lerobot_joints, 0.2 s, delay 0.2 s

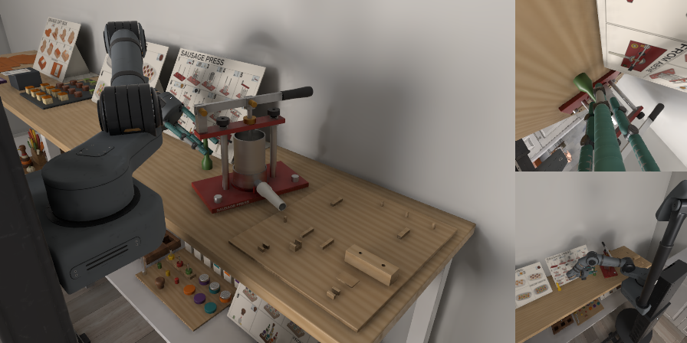R joints -31 -29 65 74 -74 110 -61, 488 231 67, 24 -83 -50, 96 26 3, 37. Torso joints 765. Base. Camera -152 -612 546, 62 62 -47, 71 -71 0
{"j1.pos": -31.5, "j2.pos": -29.2, "j3.pos": 65.4, "j4.pos": 74.4, "j5.pos": -73.8, "j6.pos": 110.1, "j7.pos": -61.0, "grip.pos": 29, "t1.pos": 764.9, "forward.pos": 0.0, "left.pos": 0.0, "turn_left.pos": 0.0}

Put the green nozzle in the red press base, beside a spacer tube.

{"j1.pos": -31.6, "j2.pos": -28.8, "j3.pos": 65.6, "j4.pos": 73.9, "j5.pos": -73.8, "j6.pos": 110.4, "j7.pos": -61.2, "grip.pos": 0, "t1.pos": 764.9, "forward.pos": 0.0, "left.pos": 0.1, "turn_left.pos": 0.0}
